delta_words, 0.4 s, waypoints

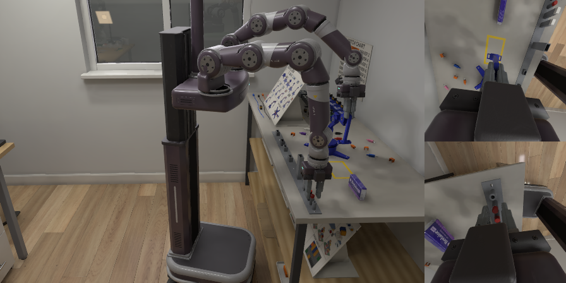R 356 676 1005, 0 100 0, -100 0 -2, 29. L 548 474 1263, 1 98 -20, -100 0 -2, 9. Base. Camera 725, 0 42 91, 100 1 0

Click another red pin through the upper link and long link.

R right 0 close 29 L right 0 close 9 B500500500
